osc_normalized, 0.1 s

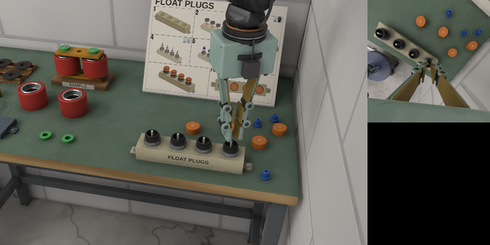R 695 -561 107, 0 0 -100, 43 -91 0, 15. Base. Camera -65 -571 661, 80 14 -58, 18 -98 2

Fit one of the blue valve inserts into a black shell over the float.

[-0.027, -0.087, 0.007, 0.000, 0.000, 0.000, 0.67, 0.000, 0.000, 0.000]
